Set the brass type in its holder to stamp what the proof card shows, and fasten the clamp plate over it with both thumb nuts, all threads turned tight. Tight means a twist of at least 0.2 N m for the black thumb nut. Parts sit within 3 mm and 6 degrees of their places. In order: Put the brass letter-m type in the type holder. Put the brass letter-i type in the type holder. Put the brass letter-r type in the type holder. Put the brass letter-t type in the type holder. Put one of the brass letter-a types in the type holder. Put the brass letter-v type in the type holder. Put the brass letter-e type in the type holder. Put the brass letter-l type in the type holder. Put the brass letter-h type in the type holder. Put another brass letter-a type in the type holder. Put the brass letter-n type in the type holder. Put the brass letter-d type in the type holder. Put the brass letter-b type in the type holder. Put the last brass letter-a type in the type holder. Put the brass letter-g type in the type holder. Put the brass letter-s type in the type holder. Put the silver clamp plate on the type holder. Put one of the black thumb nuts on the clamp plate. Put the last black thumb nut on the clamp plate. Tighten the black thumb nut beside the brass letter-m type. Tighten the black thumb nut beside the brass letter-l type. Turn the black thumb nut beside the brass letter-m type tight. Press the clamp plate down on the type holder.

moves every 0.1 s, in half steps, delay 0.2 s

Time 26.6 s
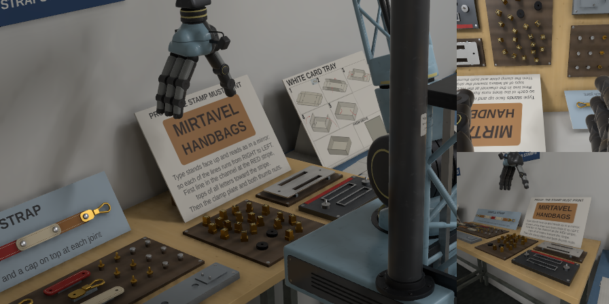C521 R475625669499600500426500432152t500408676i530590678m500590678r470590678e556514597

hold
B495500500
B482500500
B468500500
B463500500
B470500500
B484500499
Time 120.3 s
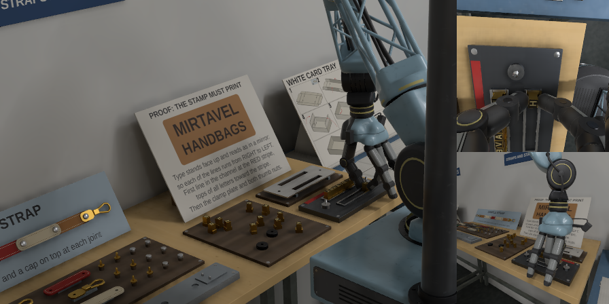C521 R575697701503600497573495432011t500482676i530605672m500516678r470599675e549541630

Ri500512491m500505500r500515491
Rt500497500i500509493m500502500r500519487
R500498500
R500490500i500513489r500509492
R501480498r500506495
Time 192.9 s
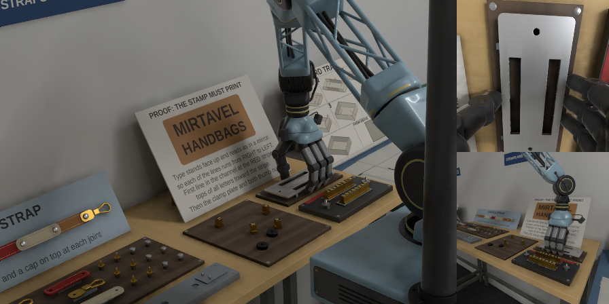C521 R534700720501600499573499432082t500446676i530551678m500551678r470552678e530555634

Rt500524496i500482498m500483498r500482498
R498494501t500523496
R498484501i500483498r500483498
R498466501t500522496
R500448500
R506454495t500521497i500487499m500487499r500487499
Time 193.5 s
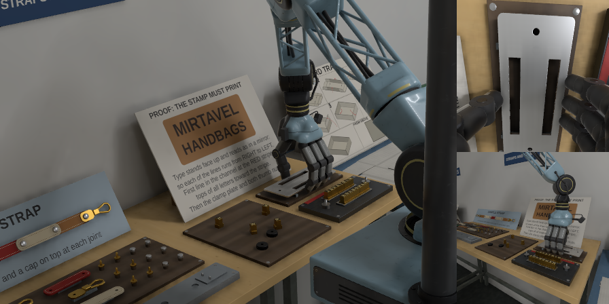C521 R534698721501600499573499432078t500448676i530549678m500549678r470549678e530555633

R514470488t500521497i500489499m500489499r500489499
R529484473t500520498
R549494454t500519498e529466480
R567498437e539458476
R583498425m500490499r500490499e544454472
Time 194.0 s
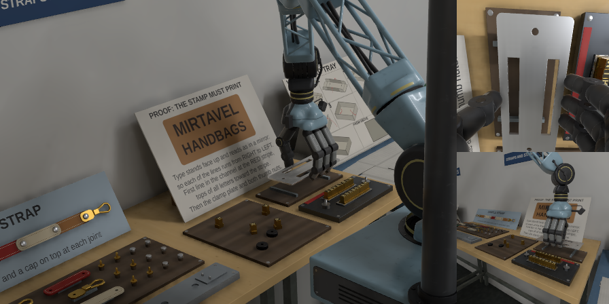C521 R540690715501600499573499432078t500447676i530548678m500548678r470548678e535546627

R584498423e542456471
R573498432e539464476
R552500451
R533500468
R518502482
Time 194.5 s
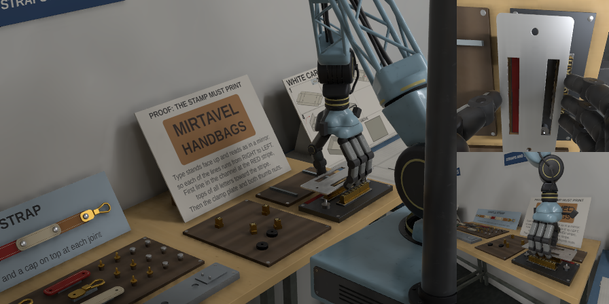C521 R560690697500600500573500432078t500447676i530548678m500548678r470548678e546536620

R506506493
R500512500
R499514502
R500510500
hold
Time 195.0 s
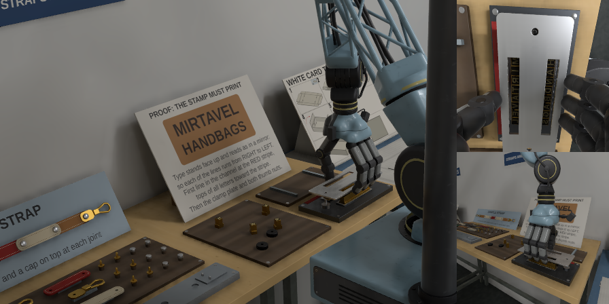C521 R562692695501600499573499432078t500447676i530548678m500548678r470548678e546536621

hold
R500500500
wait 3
R500502500
R500504500
R500508500
R500510500502500501500
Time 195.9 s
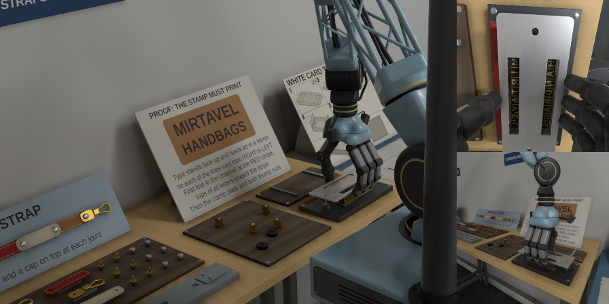C521 R562694695501600499573499432078t500447676i530548678m500548678r470548678e546537622

R500510500
R501510498
R500510500
R500510500
R500508500
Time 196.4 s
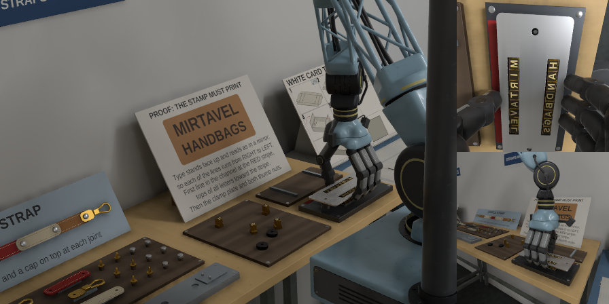C521 R562697695500600500573500432078t500447676i530548678m500548678r470548678e546538624

R500506500
hold
R500500500
hold
hold
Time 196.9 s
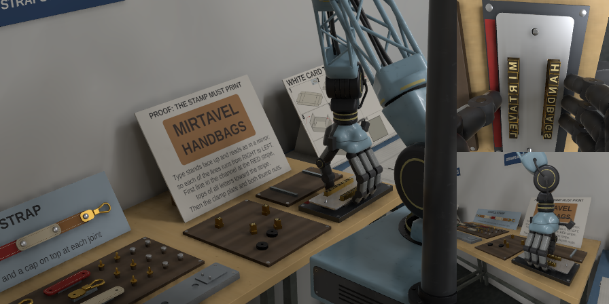C521 R562698695501600500573500432080t500445676i530549678m500549678r470549678e546539625

Rt500509500i500495500m500495500r500495500
Rt500499500i500499500m500499500r500499500
Ri500501500m500501500r500501500
R500502500
Rt500500499i500501500m500501500r500501500
Rt500499500i500501500m500502500r500501500
Rt500496500i500506500m500506500r500506500
Rt500491500i500511500m500512500r500511500
R501500498500500500500t500493500i500512500m500512500r500512500
Rt500497500m500510500r500510500
R500500500i500501500m500502500r500503500
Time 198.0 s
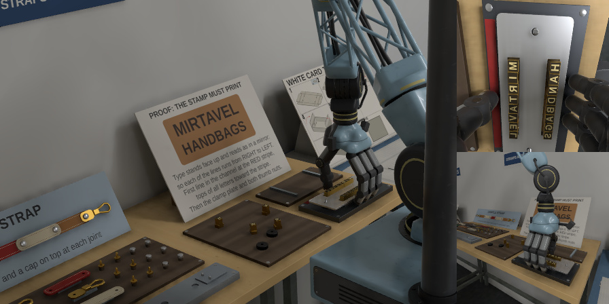C521 R562698695501600500573499432099t500438676i530559678m500560678r470559678e545539625

Rt500501500i500498500m500498500r500498500
R500492500m500496500
R500476500r500497500
R500464500
R500462500
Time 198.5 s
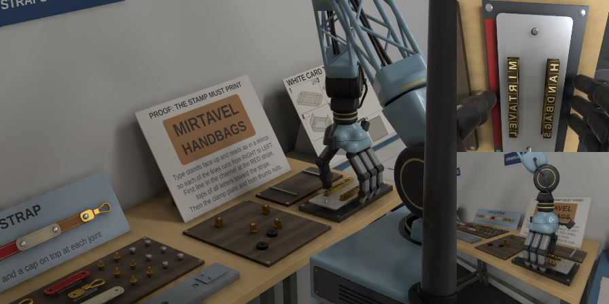C521 R562696695501600500573499432098t500438676i530560678m500560678r470561678e546538624

R500472500
R500486500
hold
hold
hold
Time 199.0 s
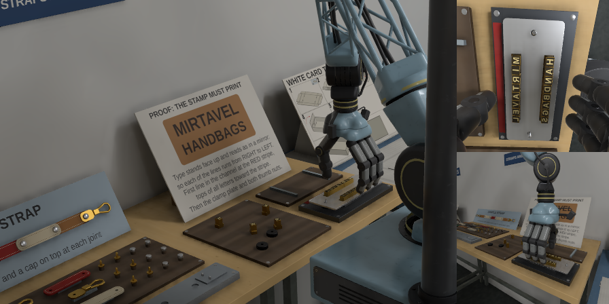C521 R562690695501600500573499432098t500438676i530560678m500560678r470560678e546535620

Rt500495502i500509500m500504501r500509500
Rt500489503i500526498m500515502r500528498
Rt500476502i500551487m500524501r500543492
Rt500478500i500550482m500524499r500551480
Rt500482498i500532485m500515498r500535483
Ri500513491r500519487
Rt500494498i500506494r500507494
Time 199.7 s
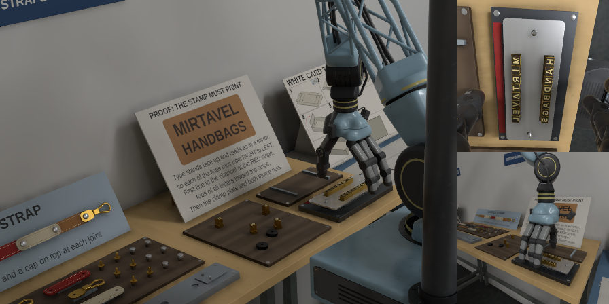C521 R562690695501600500573499432149t500415678i530615665m500587679r470612666e546535620

Rt500497499i500504496r500502498
R500498500t500500499m500499500
R499496498t500505500m500495500
R495492494t500508500m500492500
R491494489t500510500i500504496m500490500
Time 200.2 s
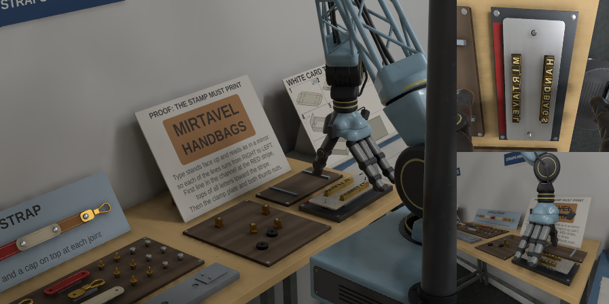C521 R562690695501600500573499432152t500409676i530620661m500589678r470621660e546535619

R486498483t500510499m500490499
R481500480500498500500t500509499m500490499
R476500476t500507500m500490500
R475500472t500506500m500490500
R476500470t500507500m500489500
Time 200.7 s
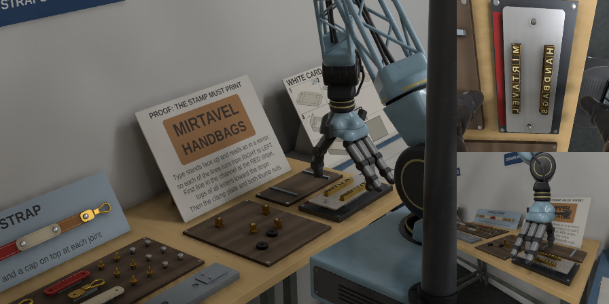C521 R558689691501600500573500432126t500423676i530620661m500572678r470622659e545533616

R473500471500498500500t500507499m500489500
R473500471t500508499m500489500
R473500471t500508500m500489500
R475500472t500508500m500489500
R473500471500498500500t500509500m500489494
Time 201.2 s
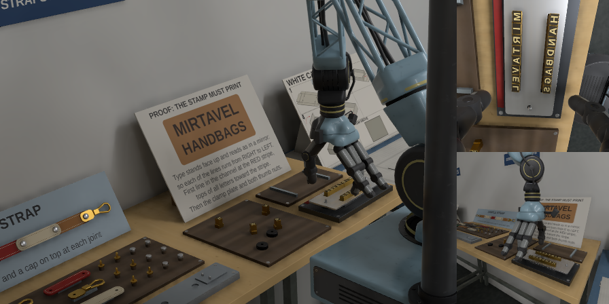C521 R552689684501600500574500433102t500432676i530620661m500558678r470622659e543531611

R473500471t500509500m500489489
R473500471t500510500m500489486
R475500472t500509500m500490488
R475498472499498502500t500509497m500490493
R475498472t500510492m500490497
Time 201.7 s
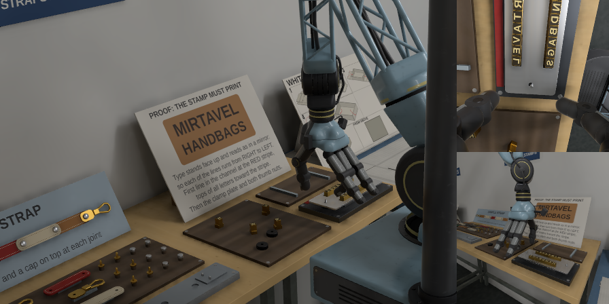C521 R544690676501600500575500433068t500445676i530620661m500537665r470622659e540529604

R474500469t500511487m500494499
R473502471t500511485m500496500
R473500471500498500500t500510489m500498500
R475500472t500508494
R473500471t500507499
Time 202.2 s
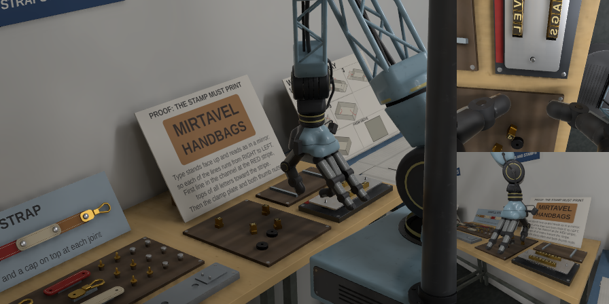C521 R537690668500600500575500434040t500463661i530620661m500526660r470622659e539527599

R473500471t500506501
R474500469500498500500t500498502i500504497m500494498r500502498e501494482
R476500470t500502500i500505496m500499500r500504497
R473498471i500505496m500501500
R473500473i500502498r500502498
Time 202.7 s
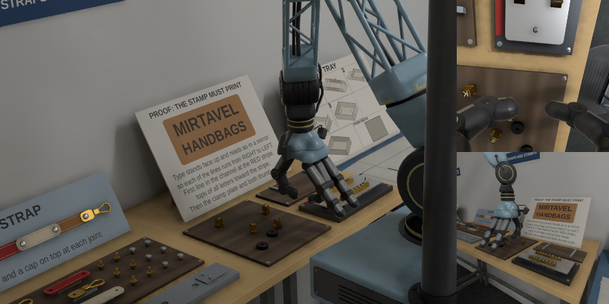C521 R531690661500600501576500435030t500471658i530620661m500524660r470622659e538526594

R473500471500498500500t500502500
R475500472
R474500469
R473500471
R473500471499498502500
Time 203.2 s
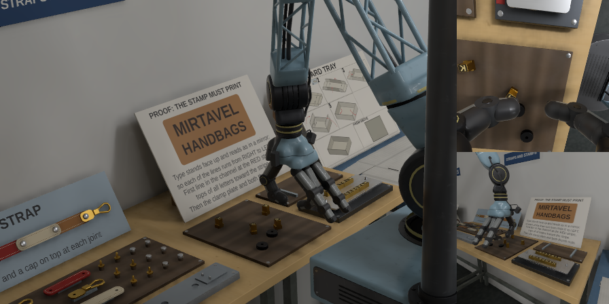C521 R523690652500600501577500436029t500473658i530625657m500525660r470625657e536524588

R473500471
R475500472
R475500472
R475500472500498500500
R473500471
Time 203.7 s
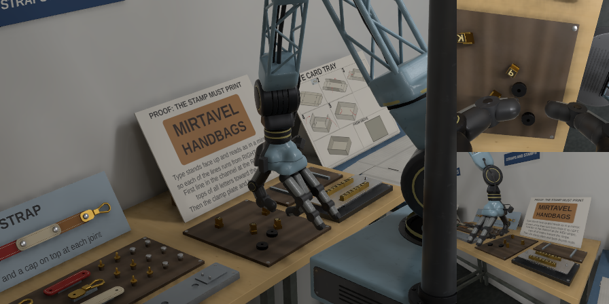C521 R516690644500600501577501437029t500473658i530625657m500525660r470625657e534523583

R473500471
R473500471
R476500474500498500500
R480506477
R484518483
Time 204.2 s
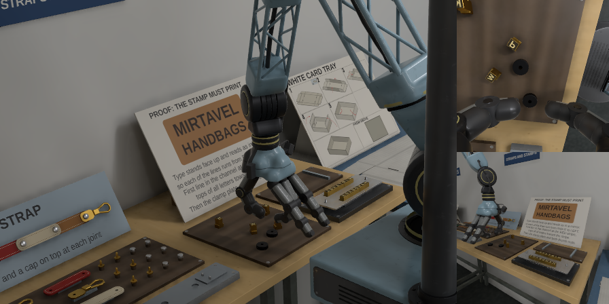C521 R509690637500600501578501437029t500473658i530625657m500525660r470625657e532523578

R489528486
R494528492
R497520497
R500510500
hold
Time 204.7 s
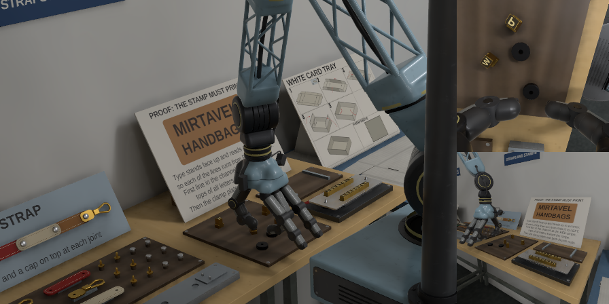C521 R506695633500600501578501438029t500473658i530625657m500525660r470625657e528526579

hold
R500504500499500502500
R500508500
R502516501
R502522499
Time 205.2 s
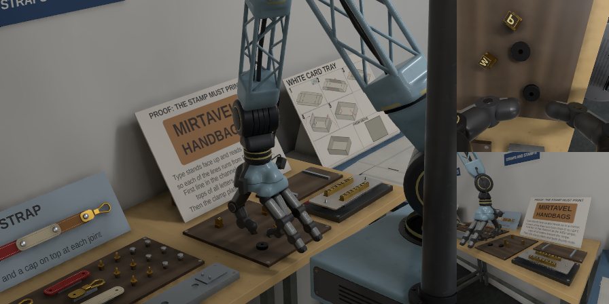C521 R506697633499600501578501438029t500473658i530625657m500525660r470625657e528526581

R500526500
R500524500
R500518500
R500512500
hold
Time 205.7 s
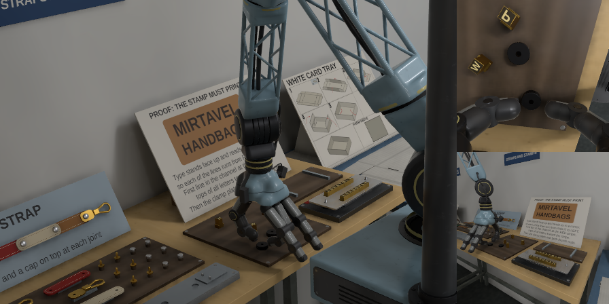C521 R506702633499600501578501438029t500473658i530625657m500525660r470625657e524530585

hold
hold
Rt500502500m500498500
Rt500505500m500495500
hold
Rt500504500m500495500
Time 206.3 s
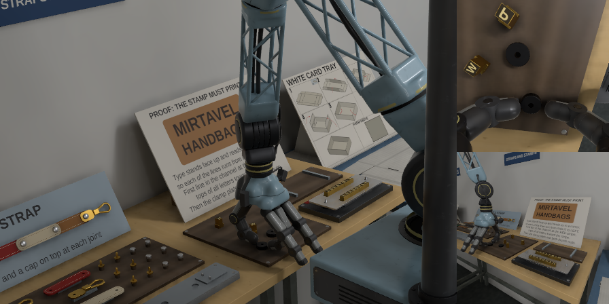C521 R506704633499600501578501438027t500474658i530625657m500524660r470625657e524530586

Rt500498500m500495500
Rt500499500m500499500
Rt500501498i500497503m500497498r500497503
Ri500493506m500497497r500493506
Rt500504499i500493506m500495498r500493506
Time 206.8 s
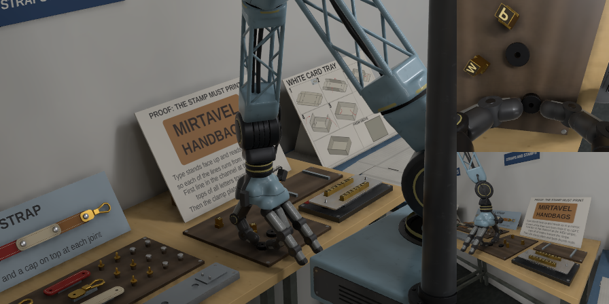C521 R506703633499600501578501438020t500476658i530624657m500519660r470624657e524530586

Ri500492506r500492506
Ri500492506r500492506
R501496498i500492506r500492506
R501490498i500492505r500492505
R502482501
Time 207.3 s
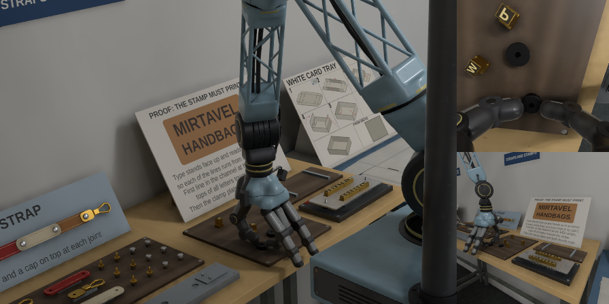C521 R506703633499600501578501438019t500477658i530612667m500519660r470612667e524530586

R502472501498500499500t500503498i500496502r500496502
R500456500i500495503r500495503
R499446502i500494503r500494503
R508456509500498500500
R519476520500494500500
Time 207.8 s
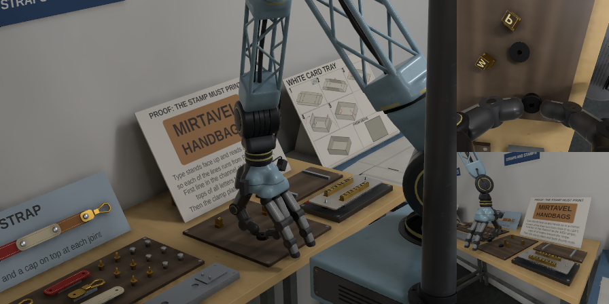C521 R506694633499600500578501438019t500477658i530603672m500519660r470603672e529525579

R536490540500490500500
R553496560500486500500
R575500583500482500500e508508548
R589500600500480500500e489518549
R595500606501480498500e471528548
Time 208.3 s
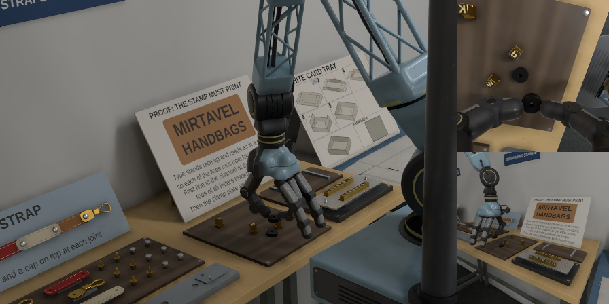C521 R518690646499600500585501447019t500477658i530600674m500519660r470600674e535524585

R597500607501480498500e462538549
R590500598502478499500e479534556
R578500586502480501500e507522561
R562498565502484501500
R542500546501490498500
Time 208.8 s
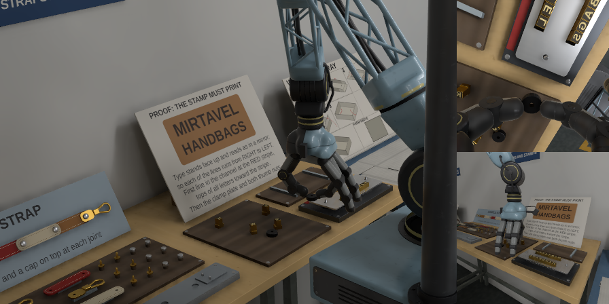C521 R541690672499600500593501464019t500477658i530600674m500519660r470600674e530532600

R520508523501494498500
R506518508
R502522501
R500518500
R500510500
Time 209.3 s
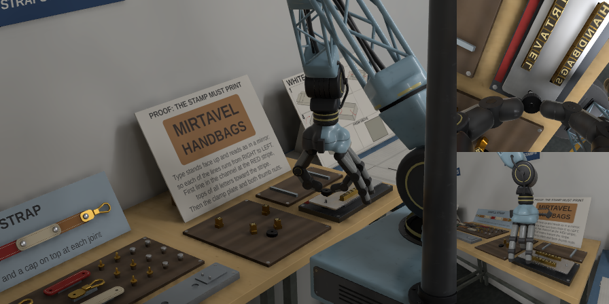C521 R547694679499600500595500469019t500477658i530600674m500519660r470600674e532535608

R500504500
hold
hold
hold
R498500501
R496502501502500501500
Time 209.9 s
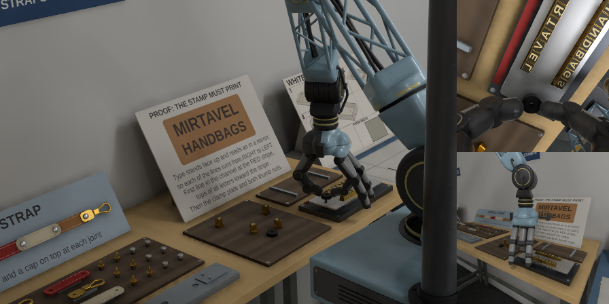C521 R547695679499600500595500469019t500477658i530600674m500519660r470600674e531535609

R498504499
R501508498
R500510500
R499510502
R500506500
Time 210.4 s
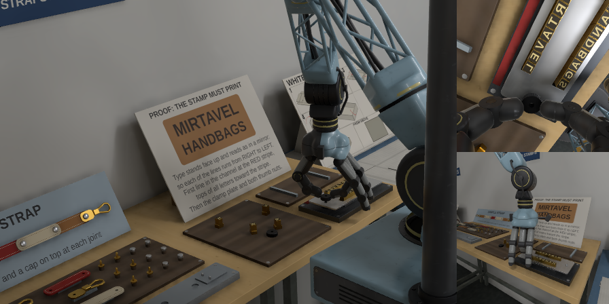C521 R547697679499600501595501469019t500477658i530600674m500519660r470600674e531536610

R500504500
hold
hold
R500502500500514500500
R500502500500532500500
R498502499498556499500
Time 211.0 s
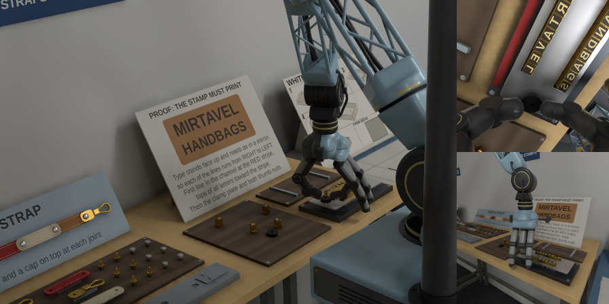C521 R547697679499600501594501466019t500477658i530600674m500519660r470600674e531536610

R498502499498574499500
R498502499500580500500
R498502499500578500500
R500502500500564500500
R500502500500544500500
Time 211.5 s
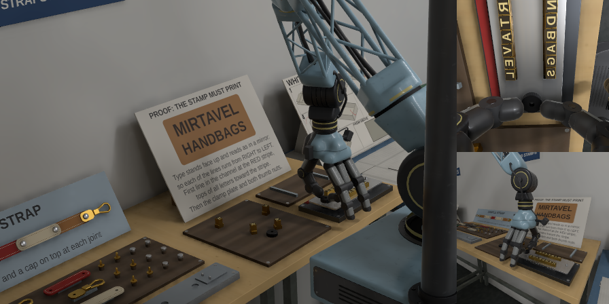C521 R547697679499600500556501417019t500477657i530600674m500519660r470600674e521541607

R500502500500522500500
R500502500500508500500
hold
hold
Rt500502499m500497499
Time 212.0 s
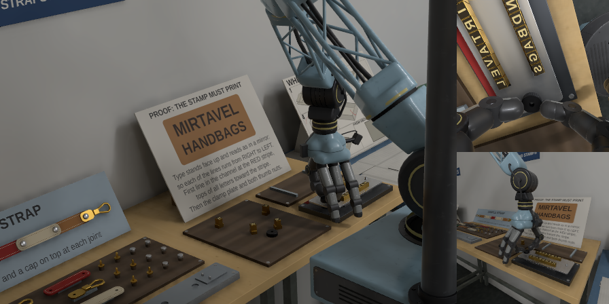C521 R547698679499600501537501407019t500477657i530600674m500519660r470600674e518543606

Rt500501500m500499500
Rt500499500m500501500
hold
R500502500t500498500m500502500
Rt500498500m500502500
Rt500496500m500505500
Rt500497500i500509495r500509495
Ri500515491r500515491
Ri500518488r500518488
